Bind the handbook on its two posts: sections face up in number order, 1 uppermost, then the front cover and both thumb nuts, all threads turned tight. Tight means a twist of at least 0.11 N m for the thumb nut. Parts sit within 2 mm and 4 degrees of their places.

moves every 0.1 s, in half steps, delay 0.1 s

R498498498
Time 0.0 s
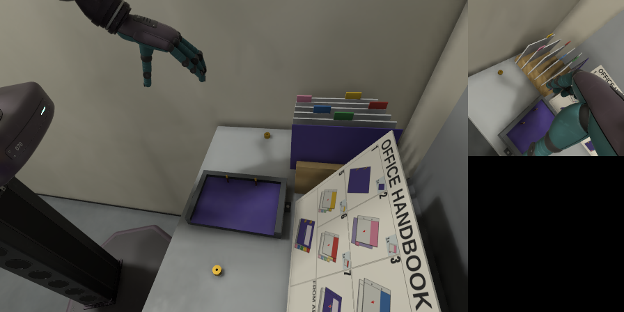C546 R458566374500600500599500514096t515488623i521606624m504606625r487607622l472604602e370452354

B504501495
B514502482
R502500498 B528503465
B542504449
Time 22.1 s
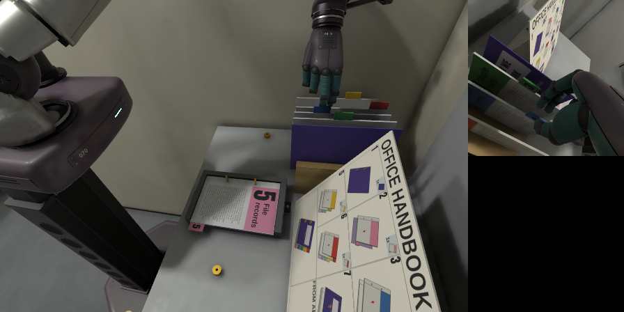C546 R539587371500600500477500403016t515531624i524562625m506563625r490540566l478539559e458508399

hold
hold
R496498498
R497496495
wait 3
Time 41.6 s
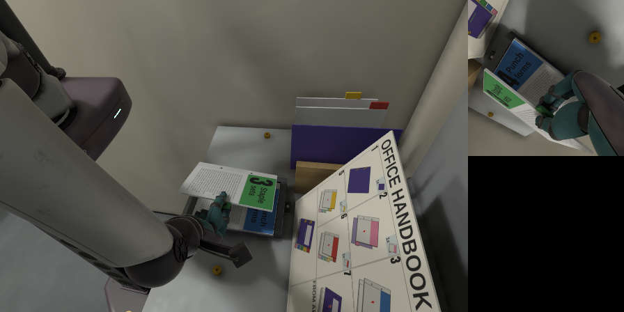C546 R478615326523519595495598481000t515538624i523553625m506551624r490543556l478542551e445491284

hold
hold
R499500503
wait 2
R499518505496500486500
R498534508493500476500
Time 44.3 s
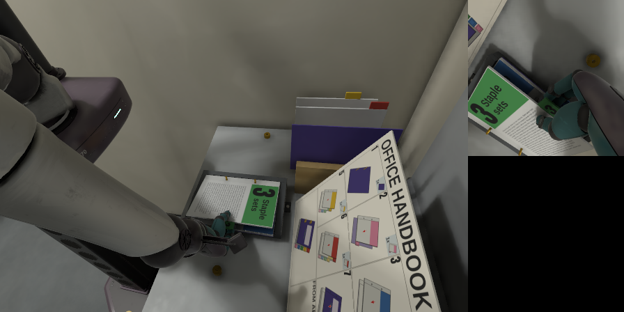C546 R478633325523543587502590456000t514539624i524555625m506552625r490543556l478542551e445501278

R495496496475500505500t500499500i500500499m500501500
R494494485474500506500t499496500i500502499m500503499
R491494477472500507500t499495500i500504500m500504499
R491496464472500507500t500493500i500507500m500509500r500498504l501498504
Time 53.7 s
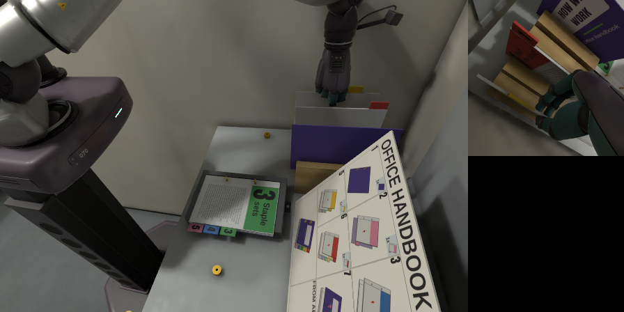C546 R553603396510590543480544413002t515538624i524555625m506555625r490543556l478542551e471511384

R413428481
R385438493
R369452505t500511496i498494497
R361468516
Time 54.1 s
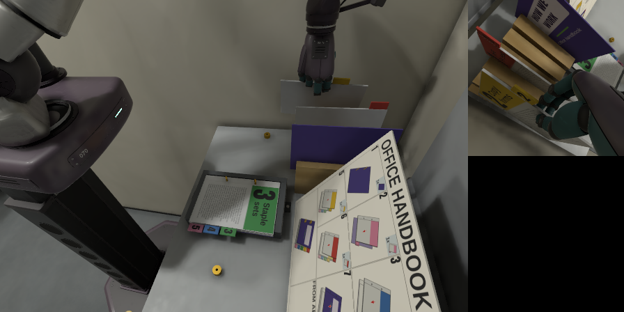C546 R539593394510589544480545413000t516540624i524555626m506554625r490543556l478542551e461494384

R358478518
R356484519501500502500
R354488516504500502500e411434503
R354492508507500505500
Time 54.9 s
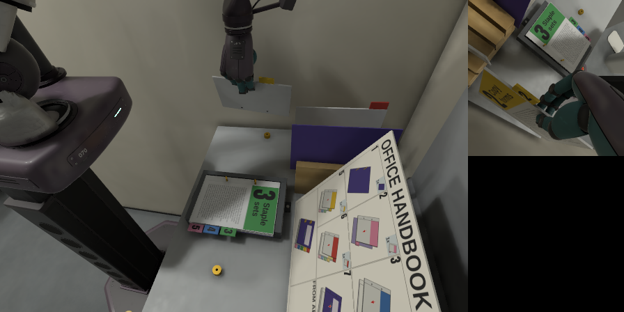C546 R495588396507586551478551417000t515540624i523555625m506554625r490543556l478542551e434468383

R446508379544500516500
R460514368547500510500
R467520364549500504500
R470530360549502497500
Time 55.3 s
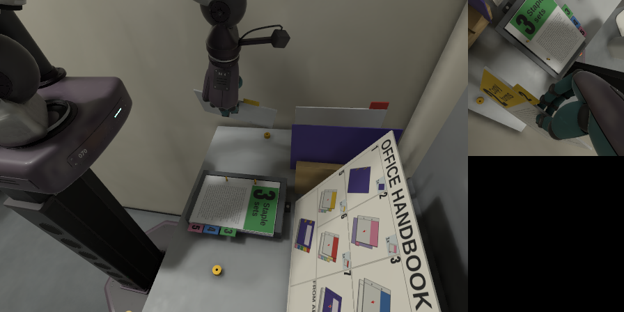C546 R486590375500569573473570434000t515540624i523555625m506554625r490543556l478542551e439462361

R471538359548502491500
R474548360545504485500t499511496
R475556362543506479500
R475564366540508474500e565568337
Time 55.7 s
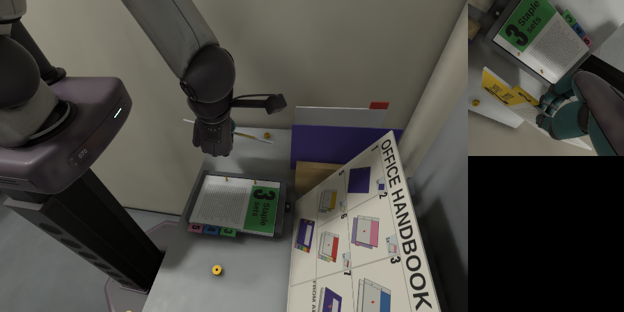C546 R482597353506548588476586455000t515540624i523555625m506554625r490543556l478542551e450467339

R476568368538510471500
R478572371534514466500
R481572379529514467500
R485554414520512475500
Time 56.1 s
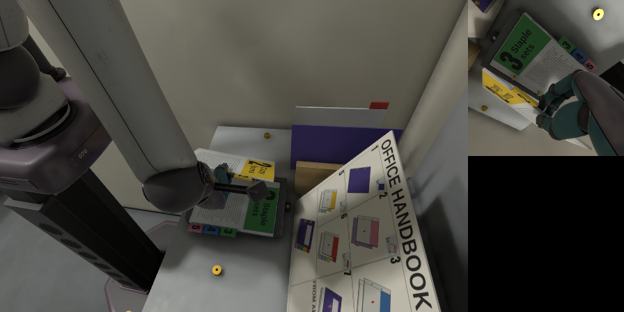C546 R479607333518527595489596475000t515539624i523555625m506554625r490543556l478542551e457481310

R489530453
hold
hold
hold
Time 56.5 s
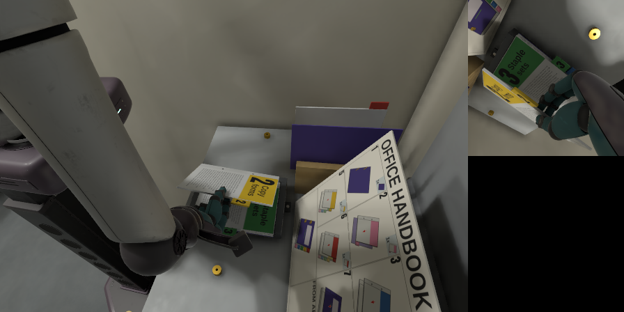C546 R478611327522521595495598479000t515539624i523555625m506554625r490543556l478542551e457486301

hold
R499498498
R497502499501500497500
R499520503499496491500
R500540507500494484500
R499544505
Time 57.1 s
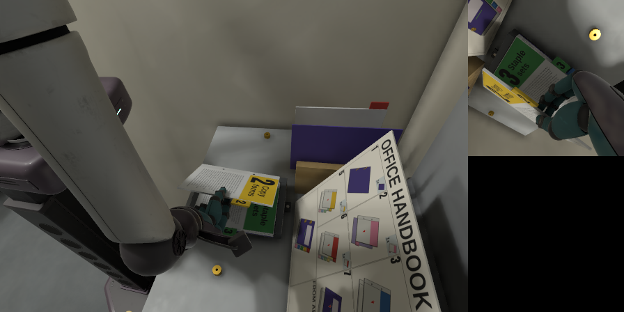C546 R478612327522521595496598479000t515539624i523555625m506554625r490543556l478542551e457487300

R499536503499496491500
R498524501498498497500
R497520499495500499500
R498516497491500501500
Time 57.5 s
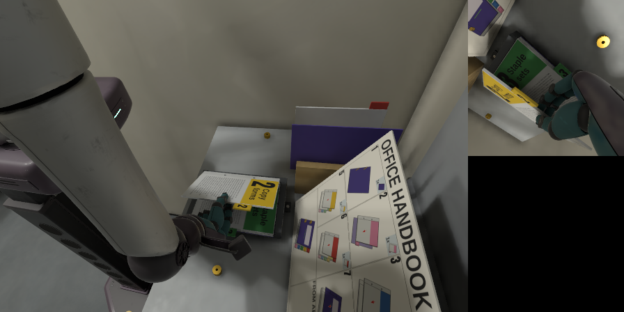C546 R478619328521521596503598478000t515539624i523555625m506554625r490543556l478542551e458494295

R497514495492500502500
R496510498492500502500t498511496
hold
R497502499
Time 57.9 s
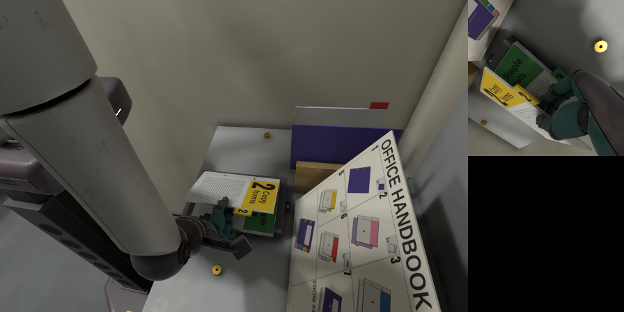C546 R478621327521525595502597474000t515539624i523555625m506553625r490543556l478542551e459494296

hold
hold
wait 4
R497512495496500500500
R496526489489500502500
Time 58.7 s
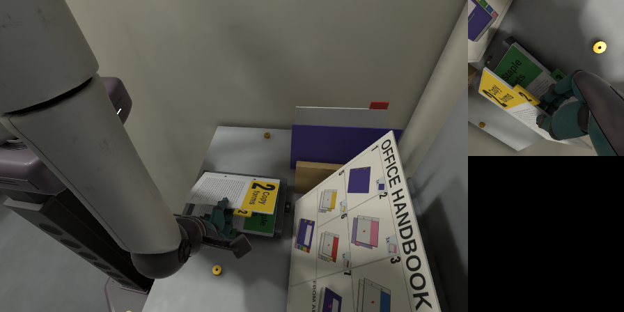C546 R478621327521526594502596473000t514539624i523555625m506553625r490543556l478542551e459494296

R496536489483500503500
R498538492481500504500
R499534498481500504500
R498528501481500504500i500495498m500492495e518506519
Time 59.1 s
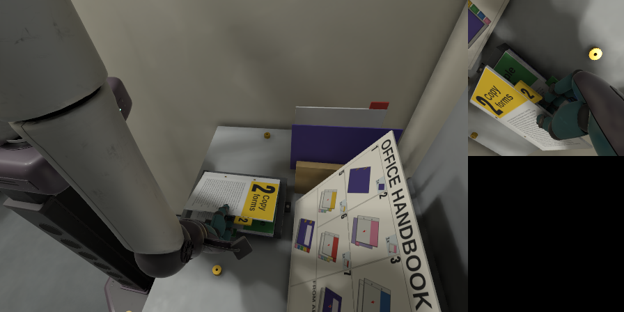C546 R478627325520533592501594467000t514540624i523555625m506554625r490543556l478542551e460496296

R498520501480500505500
R496510500480500505500t499507498i500496499m500494497
R497502499478500506500t500502499i499498499m499498499
R496496498475500505500t500499500i499501500m499501500
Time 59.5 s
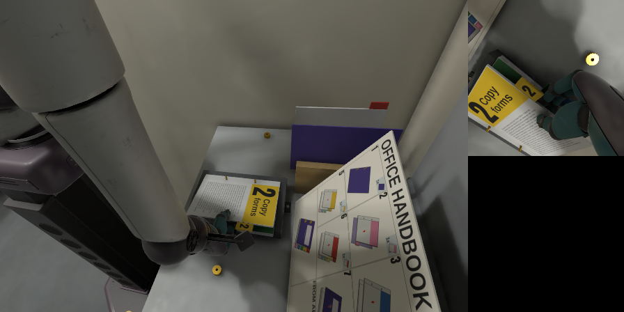C546 R478631325519544588498590456000t515540624i524556625m507554625r490543556l478542551e463495300

R497492495472500504500t500496500i499503500m499503500
R494492490471500505500t500495500i500505500m500504500
R495494484471500505500t500493501i500506500m500507500r500500503l500498504
R493498481474500506500m500505500r500499504l500499503
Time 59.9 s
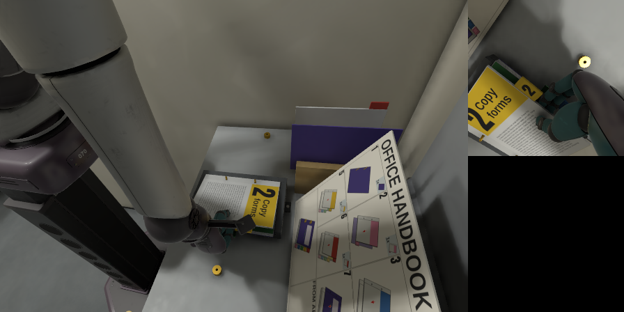C546 R477631324517557580495582443009t515536624i523560625m506559626r490543556l478542551e463490307

R495498484480500505500i500502500r500498507l501498506
Rm501500500r500499504l501500503
Ri500499500r500501503l500500503
Rr500500502l500500502
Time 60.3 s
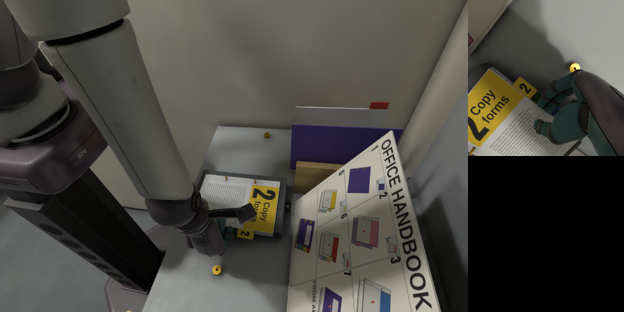C546 R477631321516565574493575435017t515531625i523563625m506563626r490541562l478540556e464489310

hold
hold
R502458503499500503500r500500501l501500501
R508416507497500506500
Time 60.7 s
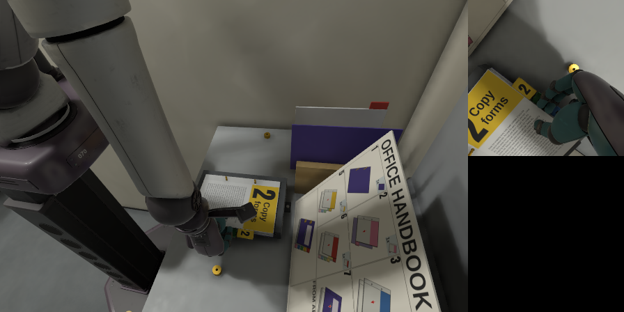C546 R477630321516566574493575434016t515531625i523563625m507562626r490541565l478540559e464488312

R526386522492500514500r500499501e476414662
R544382539488500523500l500499501e465422678
R561388553486500527500e462442677
R572396560483502526500
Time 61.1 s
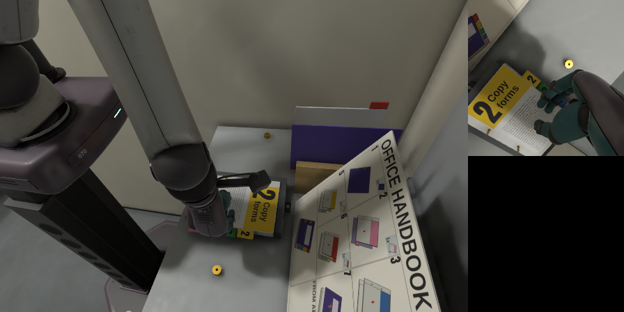C546 R483612326509571570486571431016t515531625i523563625m507562626r490540566l478539560e459475338

R578402563482502524500
R583408567483502522500
R587414570482502517500
R591418572481502516500
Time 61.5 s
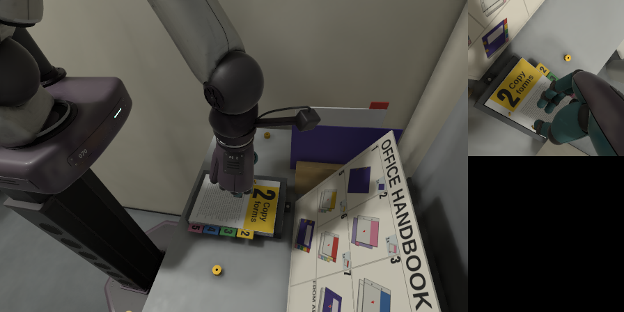C546 R494599335501577564477562425016t515531625i523563625m507562626r490540566l478539560e455472356

R592420574482500513500
R592422574483500510500
R593426576482500508500
R594436577481500507500
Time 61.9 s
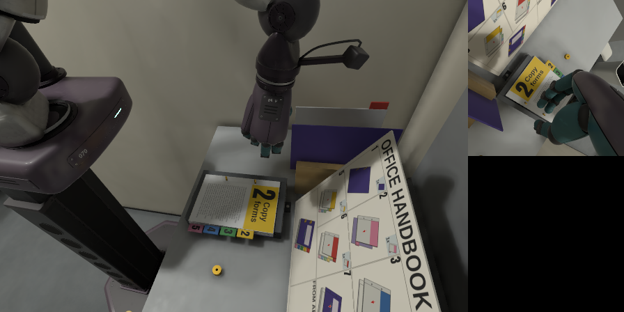C546 R509586346496583555473552419016t515531625i523563625m507562626r490540566l478539560e452473368

R598460582480500505500
R602486584479500503500
R604510587477500500500
R604524587475500496500
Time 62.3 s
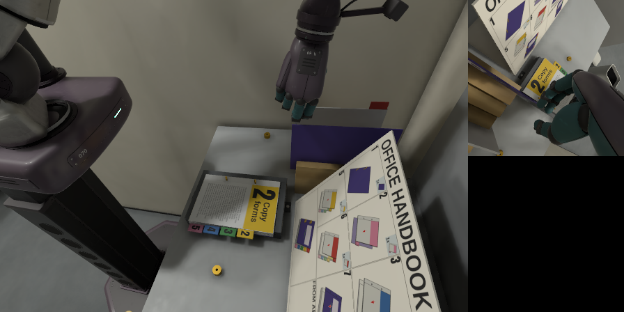C546 R527581360493590543471540413016t515531625i523563625m507562626r490540566l478539560e457484378

R601532587473498493500
R595538584471498489500
R579540572470496485500
R561540557472494484500
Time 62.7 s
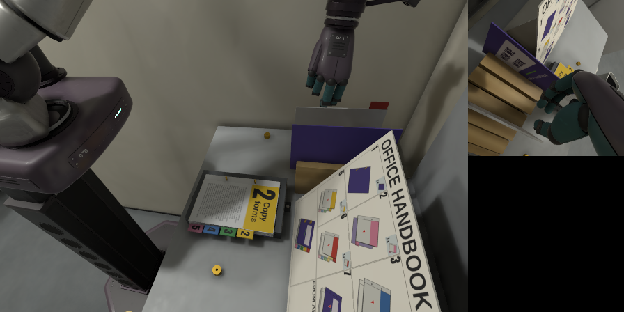C546 R543587373497596528474526407016t515531625i523563625m507562626r490540566l478539560e465501386

R542532540478496485500
R527524526484496488500
R514514515491498492500
hold
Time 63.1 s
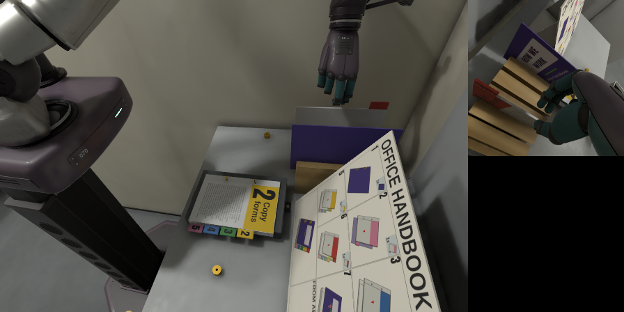C546 R549591378502598518477518404016t515531625i523563625m507562626r490540566l478539560e467509389

hold
hold
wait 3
R497496495
hold
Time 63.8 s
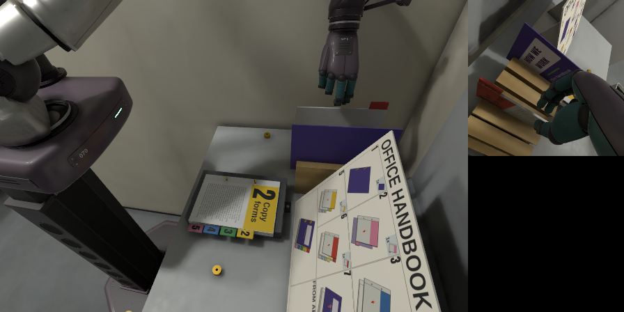C546 R550592379504599516478517404016t515531625i523563625m507562626r490540566l478539560e467510390

hold
hold
hold
R498516497
R500534496498500501500
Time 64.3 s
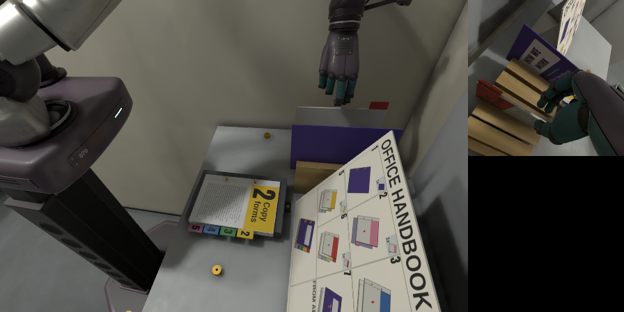C546 R550592378504599516478517404016t515531625i523563625m507562626r490540566l478539560e467510390

R501546495
R500546496
R498542497
R496536498499500498500
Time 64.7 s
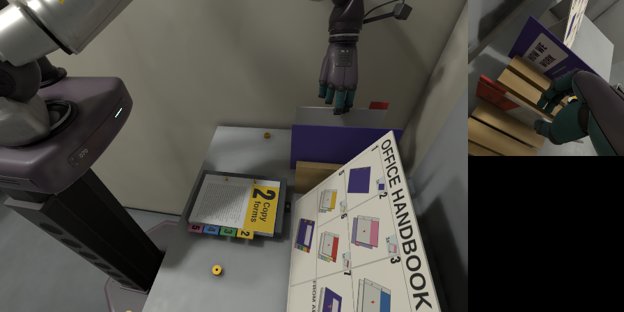C546 R550600378503599515478516404016t515531625i523563625m507562626r490540566l478539560e468515390

R496526498
R497512499
hold
Rt500506500i500495500m500494500
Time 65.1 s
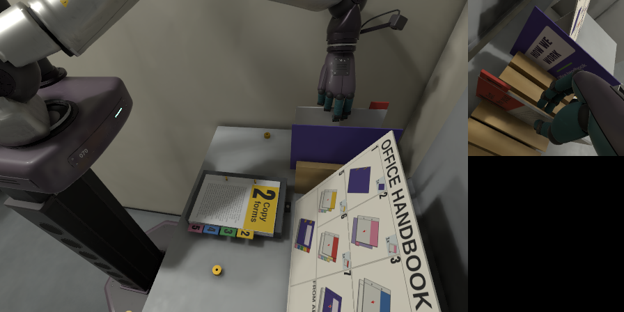C546 R550603378504599515478515404016t515531625i523563625m507562626r490540566l478539560e469517390

R496498498
Rt500506500i500495500m500494500
Rt500506500i500495500m500494500
R498498497t500501500i500495500m500494500
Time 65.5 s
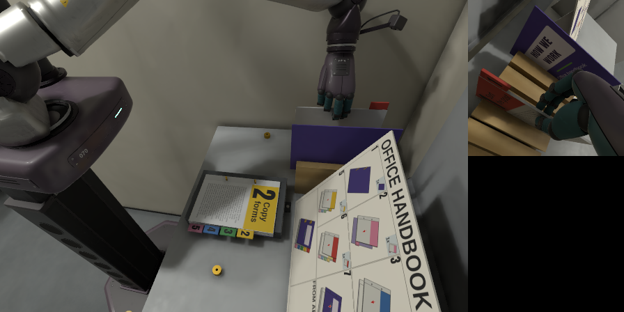C546 R550603378504599515478515404004t515537625i524557626m507555626r490540566l478539560e469517390

Rt500500499i500494500m499499499
Rt501507498i500499499m499497498
Rt501514496i499498498m499496498r500500498l501501498
Rt502519494i499496497m500493497r500500497
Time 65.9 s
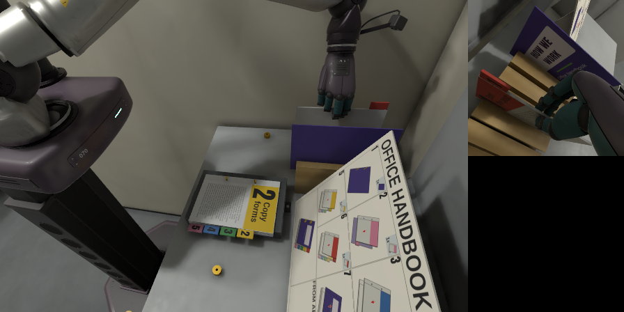C546 R550603377504599515478515404001t515538625i524554625m506554626r490540565l479539559e469517390

Ri498493497m500492496l501501497
Rr500500497
Rr500500497l501500498
Rl500500498
Ri499494498r500500497l500500498
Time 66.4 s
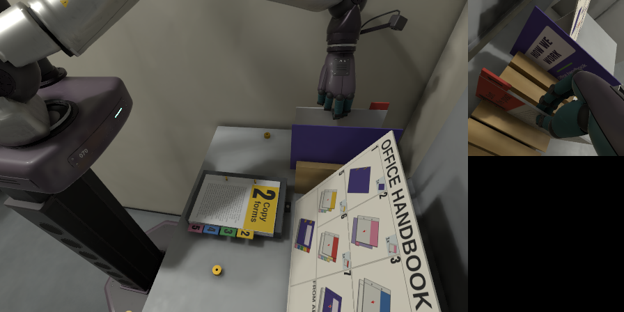C546 R550603378504599515478515404000t515539625i523554625m507554626r490540562l479540556e469517390

hold
Rr500501497l500501498
hold
R495488499
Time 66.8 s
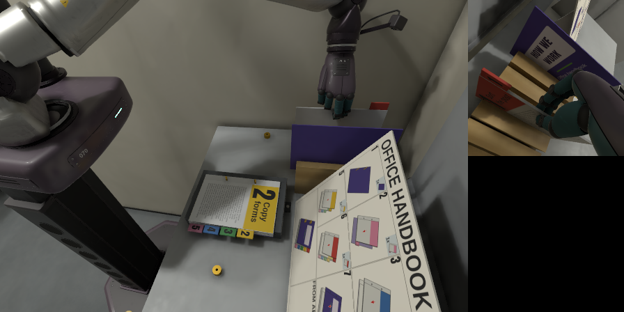C546 R550603377504599515478515404000t515539625i523554625m507554626r490540558l478540553e469517390

R490470499r500501499l500501498
R470446504e472456519
R434424510503500501500e443422533
R395422519504500502500r500501499
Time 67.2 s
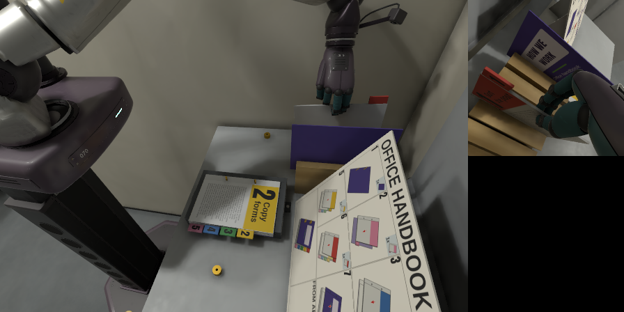C546 R547597378504599515478516404000t515539625i523554625m507554626r490542557l478542551e465511393

R362434525506502503500
R343456529507502505500
R334474529507502505500
R331486527508502507500
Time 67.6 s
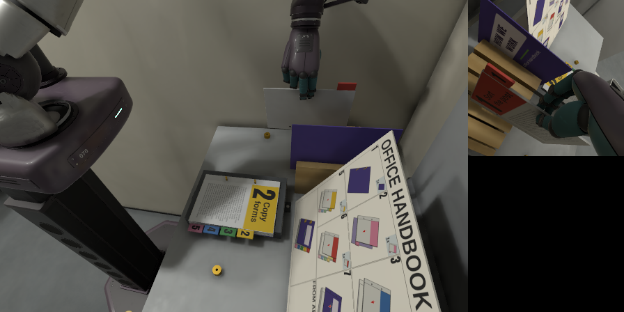C546 R527589382503598519477519405000t515540625i523554625m507554626r490542556l478542551e452496398

R326490523511502507500
R332494501522502510500
R340498468536504514500
R368504429552506514500
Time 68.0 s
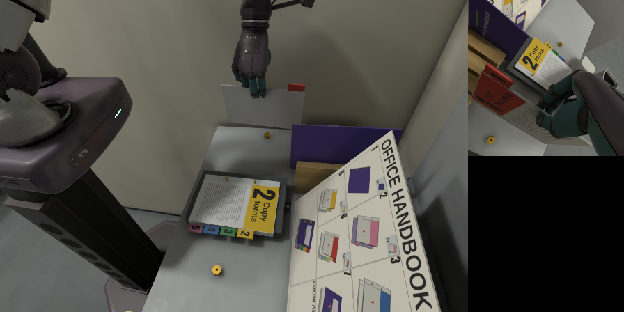C546 R500587386499596527475526407000t515540625i523554625m507554626r490542556l478542551e434481399

R403510392564506511500e513420379
R436518371571506507500e547444371
R458526365571506498500e571470368
R468534370567506491500
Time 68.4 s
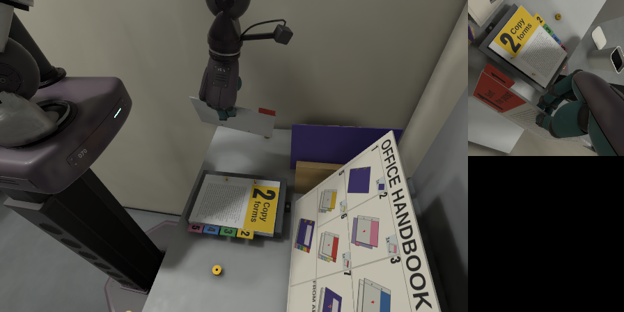C546 R485589371495581558470555422000t515540625i523554625m507554626r490542556l478542551e433467381

R473542374563506484500
R476554375560506479500
R478564374558508473500
R480578370556510465500
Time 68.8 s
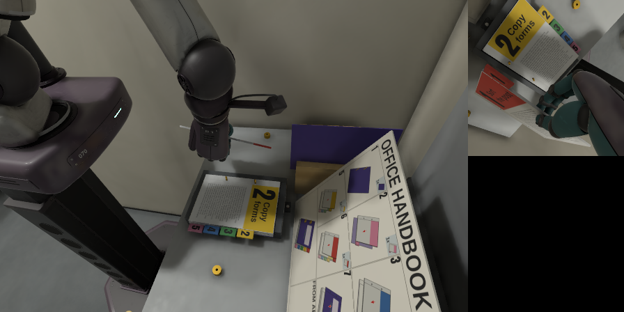C546 R481597349505552585474583451000t515540625i523554625m507554626r490542556l478542551e453469351

R481590368553512460500e598610283
R482590378544514460500e572620294
R486580400535512465500e545614326
R490554434523510475500
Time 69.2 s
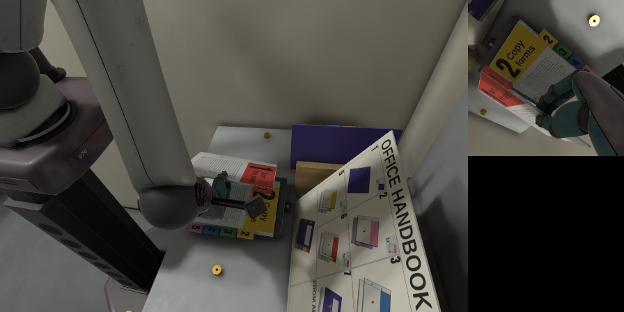C546 R479610330519525595490597476000t515539625i523554625m507554625r490542556l478542551e466487319

R492530466
hold
hold
hold
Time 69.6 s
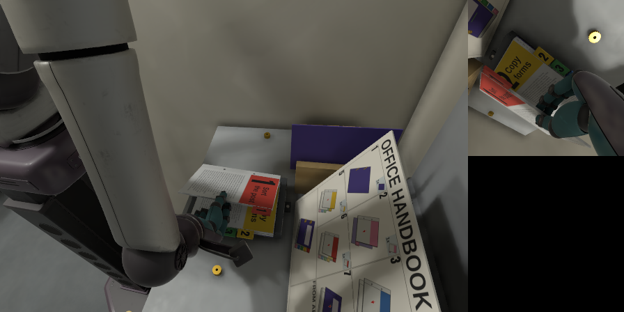C546 R478614326522519596495598481000t515539625i523554625m507553625r490542556l478542551e467493311

hold
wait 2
R499500503t500516494r500501499
hold
hold
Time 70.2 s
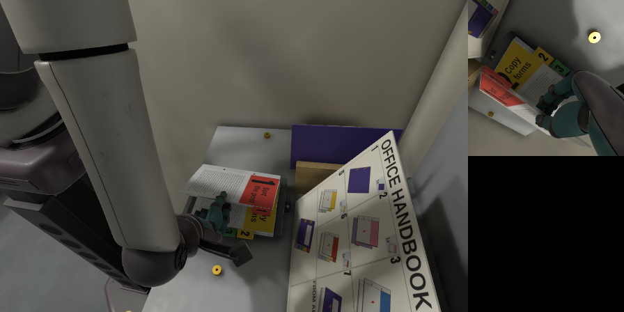C546 R478614326523519595495598481000t515539625i523554625m507553625r490543556l478542551e467493311

hold
R498516501500496496500
R499534503498494492500
R499540503498494492500
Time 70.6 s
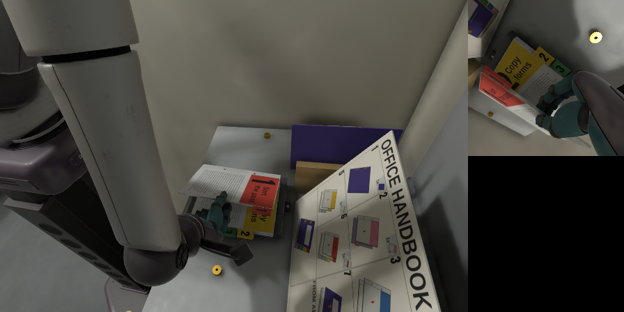C546 R478616326521519596497598481000t515539625i523554625m507553625r490543555l478542551e467495310

R498534501
R498524501498498497500
R497518499497500499500
R498516497493500500500
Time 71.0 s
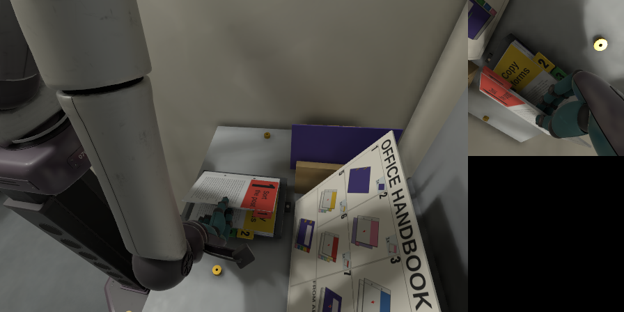C546 R478621327520520596500598480000t515539625i523554625m507553625r490543555l478542551e469498308

R497514495491500501500
R496510498492500502500
hold
hold
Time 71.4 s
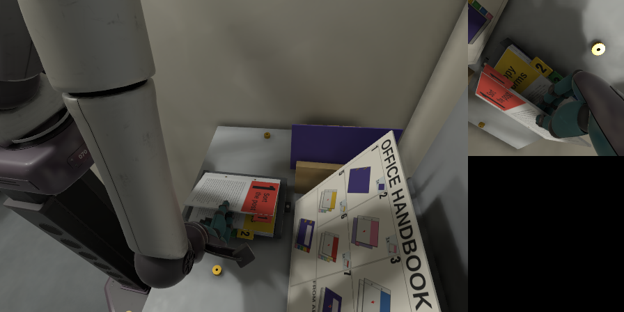C546 R478623326520524595499597476000t515540625i523554625m507554625r490543555l478542551e469499308

hold
R497508495494500501500
R496518493488500503500
R496526493483500503500
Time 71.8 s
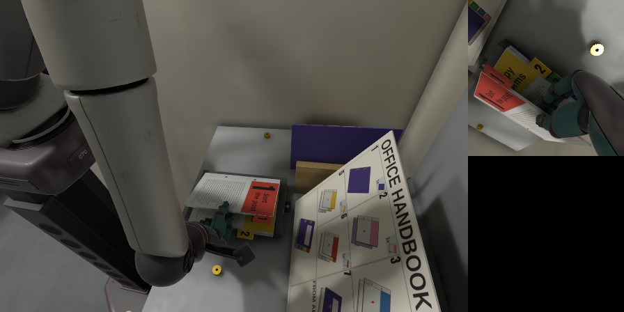C546 R478624325520527594498596473000t515540625i523554625m507554626r490543555l478542551e470499309

R497528495481500504500
R497528499480500505500
R498524501480500505500e514500531
R499516503480500505500e512494537
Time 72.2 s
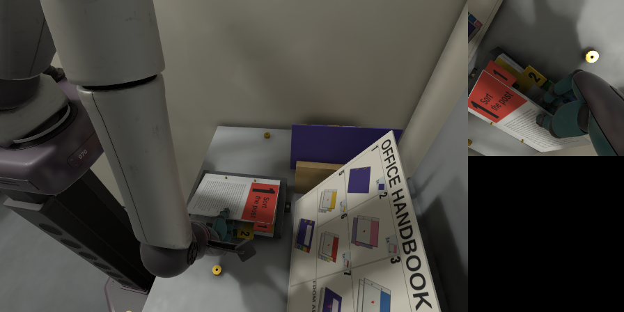C546 R478629325519537591496593463000t515540624i524555625m507554626r490543555l478542551e471500312

R499508503480500505500t500511496i499495498m499493497
R499500503477500504500t500504499i500498499m499497499
R498496501475500505500t500498500i500501500m500501500
R496494498472500504500t500496500i500502500m500503499
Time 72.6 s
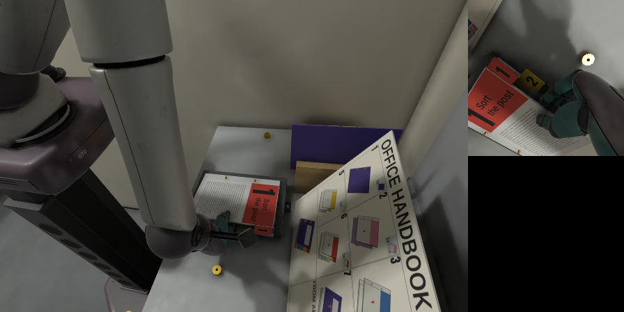C546 R478631325518548586493587452002t515540624i524557626m507556627r490543555l478542551e472497319

R495494491471500505500t500494500i500504500m500504499
R494494485471500505500t500491500i500508499m500508499r500498504l501498504
R493496481472500507500t500494500i500506499m499506499r500499503l500499503
R495498484i500503500m499502500r500498506l501498506
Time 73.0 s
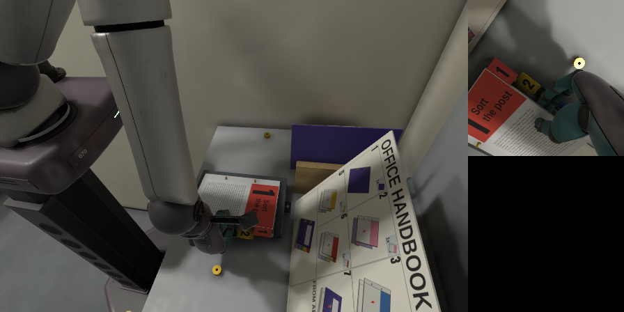C546 R477631322516562577490578439017t515532624i524564625m507563625r490542558l478540554e472493326

hold
R498500497496500500500i500498500l500500503
Rr500500502l500500502
Rr500500502l500500502
